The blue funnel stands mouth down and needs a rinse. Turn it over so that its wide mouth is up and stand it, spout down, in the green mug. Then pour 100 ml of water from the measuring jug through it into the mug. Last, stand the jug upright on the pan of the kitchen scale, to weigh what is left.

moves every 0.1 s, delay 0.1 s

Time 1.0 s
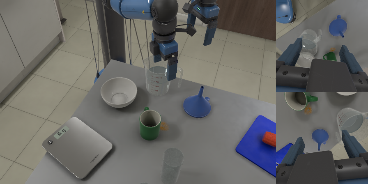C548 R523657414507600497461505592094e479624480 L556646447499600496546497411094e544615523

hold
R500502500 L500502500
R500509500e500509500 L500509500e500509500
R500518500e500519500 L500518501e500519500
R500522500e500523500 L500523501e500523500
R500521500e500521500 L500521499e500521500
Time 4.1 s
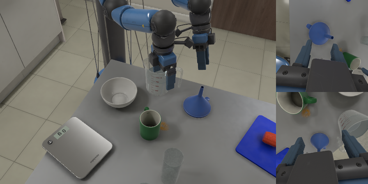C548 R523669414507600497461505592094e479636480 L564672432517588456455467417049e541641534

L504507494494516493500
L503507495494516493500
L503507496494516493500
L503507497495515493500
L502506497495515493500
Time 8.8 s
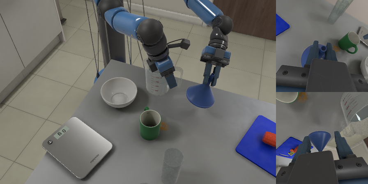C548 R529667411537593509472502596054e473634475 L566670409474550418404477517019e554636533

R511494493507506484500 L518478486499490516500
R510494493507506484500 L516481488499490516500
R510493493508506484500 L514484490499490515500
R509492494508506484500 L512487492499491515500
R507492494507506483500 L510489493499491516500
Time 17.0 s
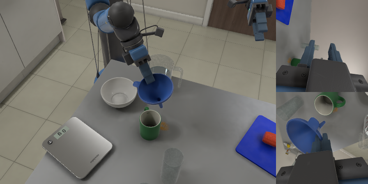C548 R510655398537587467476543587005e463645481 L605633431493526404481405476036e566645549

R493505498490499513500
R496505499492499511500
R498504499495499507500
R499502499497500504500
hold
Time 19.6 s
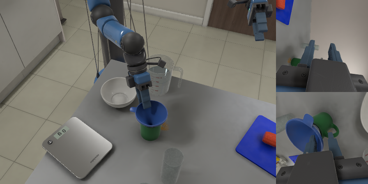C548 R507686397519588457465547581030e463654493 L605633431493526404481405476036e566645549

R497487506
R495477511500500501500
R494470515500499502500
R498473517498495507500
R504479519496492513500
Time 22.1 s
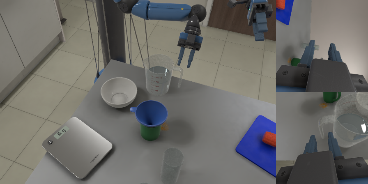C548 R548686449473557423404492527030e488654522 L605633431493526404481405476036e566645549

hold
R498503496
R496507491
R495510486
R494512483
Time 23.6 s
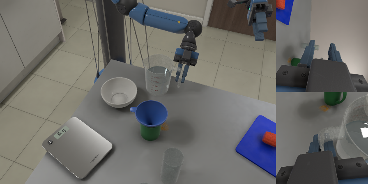C548 R543695436473557422404491526014e488653516 L605633431493526404481405476036e566645549

R500489501500499500500
R501482500500497499500
R501479499501494499500
R501479501501490499500
R501480501501487498500
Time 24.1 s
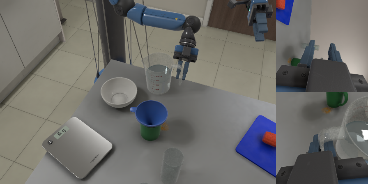C548 R544690435480559422402495521014e484656517 L605633430493526404481405476036e566645549

R500482500502485498500
R500485500502484497500
R499487500502484497500
R499488500502483497500
R499488500502483497500
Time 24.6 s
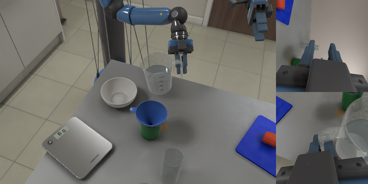C548 R544682435509562422400504492014e472662521 L605633430493526404481405476036e566645549

R498489501502483497500
R498489502502483497500
R497490502501483496500
R497491501501483496500
R497491501501483497500
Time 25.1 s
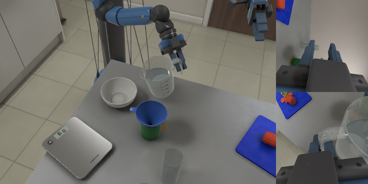C548 R544677435541563434410516460014e461665522 L605633430493526404481405476036e566645549

R498490502501483497500
R497490502501483497500
R497491502501483497500
R497491503501483496500
R497490503501484496500
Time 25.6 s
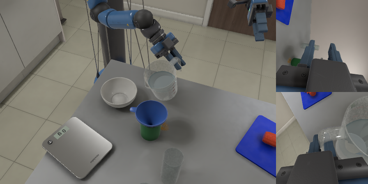C548 R543673435566560455430527434014e456666520 L605633430493526404481405476036e566645549

R497490503500486497500
R498491502499488498500
R498493502500490498500
R498493502500492498500
R498494502499495499500
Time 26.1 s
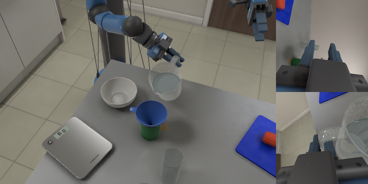C548 R542670436580555476452535420014e456665515 L605633430493526404481405476036e566645549

R498496501498498501500
R499497502497499501500
hold
R499498501
hold
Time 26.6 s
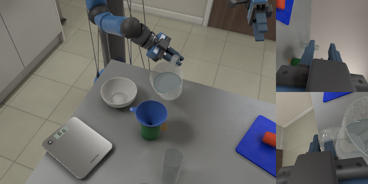C548 R542669437582554480457535417014e456664513 L605633430493526404481405476036e566645549

hold
R499495499499500500500
R498492497500500499500
R496488494502500499500
R494485491504500498500
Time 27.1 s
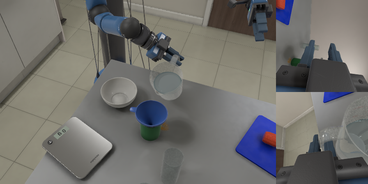C548 R542668436583553481458537417014e456664512 L605633430493526404481405476036e566645549

R493482489506500496500
R492481487507500496500
R492482485507500496500
R493483486507500496500
R494486489507500496500
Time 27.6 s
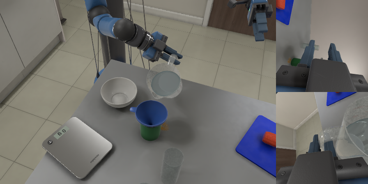C548 R538660429587549489461552424014e457661503 L605633430493526404481405476036e566645549

R494488491506500496500
R495489494506500496500
R496489494505500497500
R497492496504500498500
R497494497503500498500
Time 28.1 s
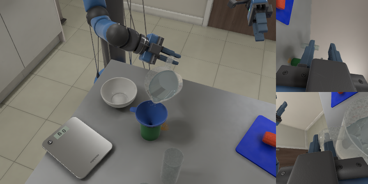C548 R536654424590543496466566433014e457657496 L605633430493526404481405476036e566645549

R498495499502500498500
R498496500501501499500
hold
R499497501500500500500
hold
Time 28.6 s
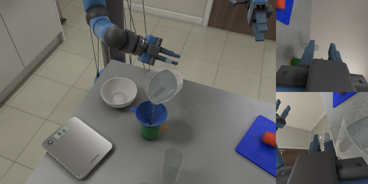C548 R535653422591541498467570437014e457656495 L605633430493526404481405476036e566645549

R499497500500500500500
R499497500
R499497500500500499500
R499497501
R499497501500500500500
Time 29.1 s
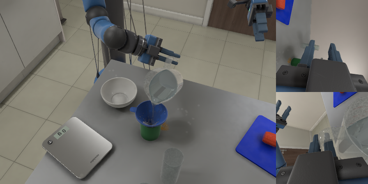C548 R535652422592540499468572438014e457656494 L605633430493526404481405476036e566645549

R499497501
R499497500500500500500
hold
R499497500500500499500
hold
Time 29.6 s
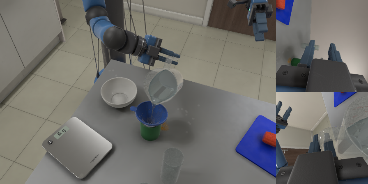C548 R535652422592540500468573439014e457656494 L605633430493526404481405476036e566645549

R498496501
R498496501500500500500
R499497500
R499497500
R499497500500500500500
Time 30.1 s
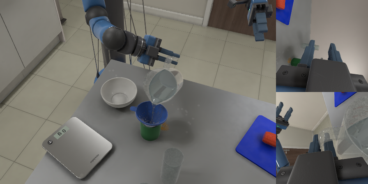C548 R535652422592539500469574440014e456655493 L605633430493526404481405476036e566645549

R500498502499500500500
R500500503496500501500
R502504506493500503500
R503507509491500504500
R504509512490499505500
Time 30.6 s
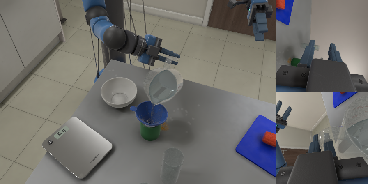C548 R535653422591541498467570437014e457656494 L605633430493526404481405476036e566645549

R505510513489500506500
R505509512489500505500
R504507510491499504500
R503504507494500503500
R501501504
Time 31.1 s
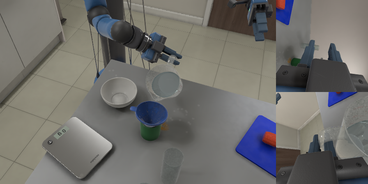C548 R538659428587548491462554425014e457660502 L605633431493526404481405476036e566645549

R499500503498500501500
hold
hold
hold
hold
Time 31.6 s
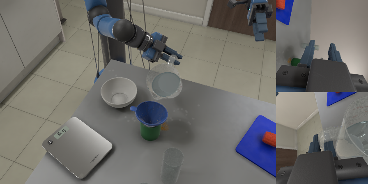C548 R539660429586549489461552424014e457661503 L605633430493526404481405476036e566645549

hold
R494497503497501501500
R488497505495503503500
R480497505494504504500
R472497505493505505500
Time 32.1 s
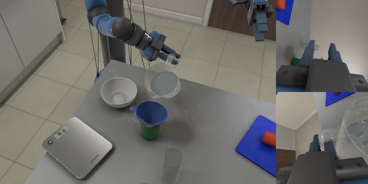C548 R536660430585551486458549424014e456662505 L605633430493526404481405476036e566645549

R463498501492507506500
R457500497491507507500
R453503490491507507500
R451505483491507506500
R453507477492506506500
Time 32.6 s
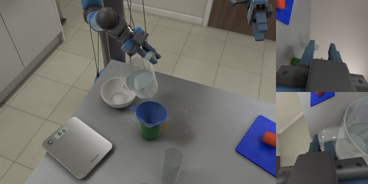C548 R516660429576557468444533424014e449665514 L605633431493526404481405476036e566645549

R455509472492506507500
R458510467492506507500
R461511465493506506500
R464513463493506506500
R467515461493506506500
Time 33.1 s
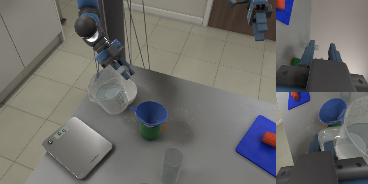C548 R492666413566559453433518428014e444665512 L605633430493526404481405476036e566645549

R469516459493506506500
R471518459492506507500
R475519461492506507500
R478520465493507507500
R483520472493507507500
